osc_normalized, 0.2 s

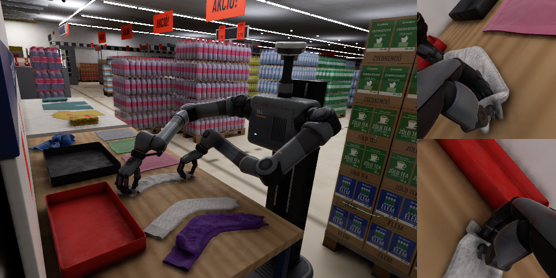R 684 -265 16, 0 0 -100, 95 32 0, 12, tips 18 37 121, 25 64 123, 6 67 123, -14 66 121. L 398 -256 16, 0 0 -100, -90 44 0, 13, tips 18 -37 120, 25 -65 123, 6 -68 123, -14 -67 121. Base. Camera 1026 654 537, -61 -74 -29, -78 63 4

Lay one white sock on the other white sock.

[-0.009, -0.004, 0.002, 0.000, 0.000, 0.000, 0.89, -0.002, 0.017, -0.007, -0.002, -0.013, 0.002, 0.000, -0.015, -0.001, 0.002, -0.012, 0.000, 0.013, -0.006, -0.002, 0.000, 0.000, 0.000, 0.88, -0.001, -0.009, 0.004, -0.001, 0.016, 0.003, 0.000, 0.013, 0.000, 0.001, 0.009, 0.000, 0.000, 0.000, 0.000]
